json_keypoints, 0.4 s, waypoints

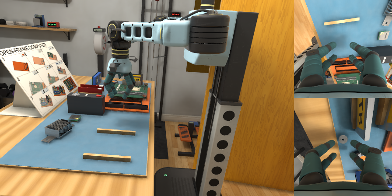R 474 -291 50, 0 0 -100, 13 99 0, 35, tips 19 -26 131, 19 25 131, -19 25 131, -19 -25 131. L 400 320 143, -1 0 -100, 99 -13 -1, 31, tips 18 23 131, 19 -23 132, -19 -23 131, -19 23 131. Base. Camera 289 1030 396, 1 -94 -35, -100 -4 6
{"right": {"points": [473.5, -291.4, 170.1, 470.3, -318.7, 50.1, 477.5, -263.9, 50.2], "thumb": [18.7, -26.0, 131.4], "index": [18.6, 25.5, 131.1], "middle": [-18.6, 25.3, 131.1], "ring": [-18.6, -25.3, 131.1]}, "left": {"points": [401.1, 320.4, 262.6, 425.5, 316.5, 142.5, 375.4, 323.3, 142.7], "thumb": [18.5, 23.3, 131.5], "index": [18.6, -23.4, 131.6], "middle": [-18.6, -23.4, 131.0], "ring": [-18.6, 23.4, 131.0]}, "base": [0.0, 0.0, 0.000]}

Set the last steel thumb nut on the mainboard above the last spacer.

{"right": {"points": [473.0, -292.6, 148.2, 467.6, -315.6, 28.2, 478.7, -269.7, 28.2], "thumb": [18.7, -19.0, 131.4], "index": [18.6, 19.5, 131.1], "middle": [-18.6, 19.3, 131.1], "ring": [-18.6, -19.3, 131.1]}, "left": {"points": [401.2, 320.5, 262.6, 425.6, 316.6, 142.4, 375.3, 323.4, 142.7], "index": [18.6, -23.3, 131.6], "middle": [-18.6, -23.1, 131.1], "ring": [-18.6, 23.1, 131.1]}, "base": [0.0, 0.1, 0.000]}
